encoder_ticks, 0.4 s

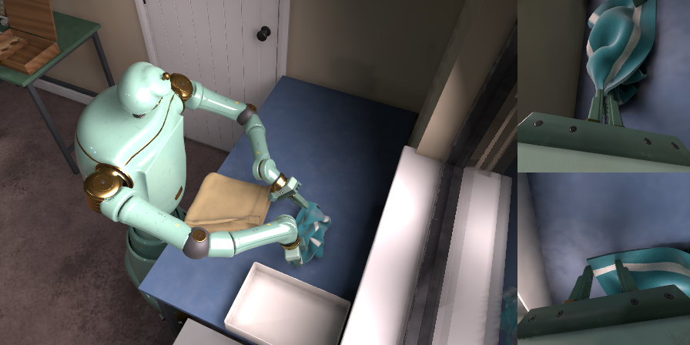R joints 84 11 -95 54 -124 72 6, 645 -80 17, 24 10 -97, -36 93 0, 40. L joints 58 31 -71 100 28 -73 -3, 618 110 71, 81 -12 -57, -57 7 -82, 6. Torso joints 297. Base. Camera 734 -777 1338, -20 60 -77, 95 32 0
3007,2175,964,2661,643,2870,2112,40,2713,2404,1236,3183,2363,1221,2016,6,297,0,0,2048

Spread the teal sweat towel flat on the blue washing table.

3004,2170,963,2653,642,2866,2111,35,2714,2403,1236,3182,2364,1222,2016,4,297,0,0,2048
